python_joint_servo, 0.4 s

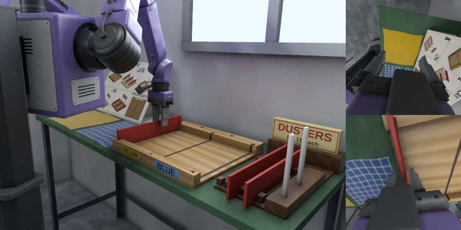R joints 148 -12 3 124 28 -28 19, 408 -204 55, 0 0 -100, -37 -93 0, 36. L joints 153 16 1 87 6 -78 89, 541 334 250, 0 0 -100, 92 -40 0, 94. Torso joints 731. Base. Camera -526 -658 349, 89 38 -25, 40 -92 2
right.servo_j([2.576, -0.205, 0.053, 2.164, 0.482, -0.486, 0.333])
right.gripper.move(0.036)
left.servo_j([2.671, 0.282, 0.016, 1.521, 0.099, -1.358, 1.548])
left.gripper.move(0.094)
torso.move(0.731)
base.move(0.000, 0.000, 0.000)

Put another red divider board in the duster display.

right.servo_j([2.812, -0.151, -0.029, 2.255, 0.454, -0.670, 0.340])
left.servo_j([2.670, 0.280, 0.017, 1.520, 0.101, -1.359, 1.550])
